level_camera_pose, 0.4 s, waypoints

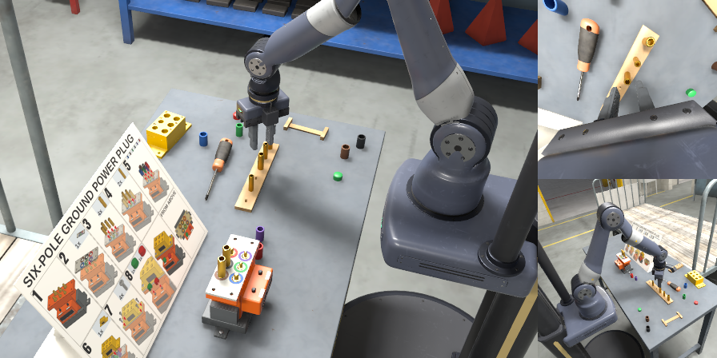R 25 979 1196, 1 100 0, 87 0 49, 31. Base. Camera 1893, 3 68 74, 100 -4 0
R506745549501600500587500549031 B500500500

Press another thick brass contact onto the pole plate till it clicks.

R506746549500600499587500549031
